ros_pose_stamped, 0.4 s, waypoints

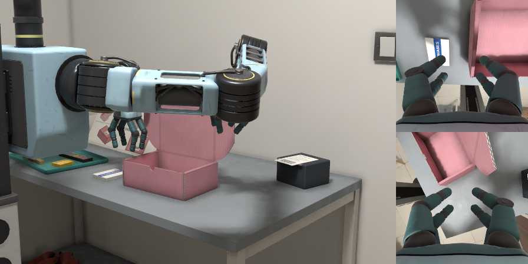R 502 -210 212, 4 39 -92, 93 -36 -11, 35, tips 19 -26 131, 19 25 131, -19 25 131, -19 -25 131. L 442 130 118, 0 0 -100, 7 -100 0, 59, tips 19 38 132, 19 -37 132, -19 -37 132, -19 37 132. Base. Camera -595 -1122 485, 72 67 -20, 68 -73 0
right_pose: {position: {x: 0.5016, y: -0.2099, z: 0.2116}, orientation: {x: -0.815, y: -0.544, z: -0.128, w: 0.154}}
right_gripper: {position: 0.0346}
right_thumb: {thumb_x: 0.0186, thumb_y: -0.0256, thumb_z: 0.1312}
right_index: {index_x: 0.0186, index_y: 0.0252, index_z: 0.1311}
right_middle: {middle_x: -0.0186, middle_y: 0.0253, middle_z: 0.1310}
right_ring: {ring_x: -0.0186, ring_y: -0.0251, ring_z: 0.1309}
left_pose: {position: {x: 0.4425, y: 0.1296, z: 0.1175}, orientation: {x: 0.999, y: 0.035, z: 0.001, w: 0.001}}
left_gripper: {position: 0.0589}
left_thumb: {thumb_x: 0.0186, thumb_y: 0.0384, thumb_z: 0.1319}
left_index: {index_x: 0.0186, index_y: -0.0367, index_z: 0.1318}
left_middle: {middle_x: -0.0186, middle_y: -0.0369, middle_z: 0.1319}
left_ring: {ring_x: -0.0186, ring_y: 0.0366, ring_z: 0.1321}
base: {forward: 0.0000, left: 0.0000, turn_left: 0.000}

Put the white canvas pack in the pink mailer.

right_pose: {position: {x: 0.5013, y: -0.2088, z: 0.2121}, orientation: {x: -0.815, y: -0.544, z: -0.128, w: 0.153}}
right_gripper: {position: 0.0351}
right_thumb: {thumb_x: 0.0185, thumb_y: -0.0258, thumb_z: 0.1313}
right_index: {index_x: 0.0186, index_y: 0.0256, index_z: 0.1315}
right_middle: {middle_x: -0.0186, middle_y: 0.0253, middle_z: 0.1317}
right_ring: {ring_x: -0.0186, ring_y: -0.0254, ring_z: 0.1317}
left_pose: {position: {x: 0.4345, y: 0.1978, z: 0.1117}, orientation: {x: 1.000, y: 0.022, z: 0.000, w: -0.001}}
left_gripper: {position: 0.0839}
left_thumb: {thumb_x: 0.0186, thumb_y: 0.0501, thumb_z: 0.1312}
left_index: {index_x: 0.0186, index_y: -0.0499, index_z: 0.1313}
left_middle: {middle_x: -0.0186, middle_y: -0.0492, middle_z: 0.1312}
left_ring: {ring_x: -0.0186, ring_y: 0.0498, ring_z: 0.1314}
base: {forward: -0.0001, left: 0.0000, turn_left: 0.000}
